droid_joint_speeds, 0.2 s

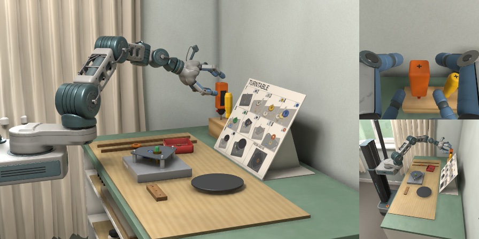R joints 22 -69 49 61 43 12 150, 815 259 226, 90 0 -44, -31 -71 -63, 83, tips 0 -51 158, 52 0 158, 0 52 158, -52 0 158. Torso joints 582. Base. Camera -41 -1891 578, 30 93 -21, 95 -32 -2

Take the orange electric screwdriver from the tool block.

[-0.09, 0.21, 0.23, -0.13, -0.12, -0.11, 0.03, 0.53, 0.000, 0.009, -0.002, -0.010, 0.000, -0.002, 0.000, -0.012, -0.002, 0.009, 0.000, -0.002, 0.000, 0.000, 0.000, 0.00]
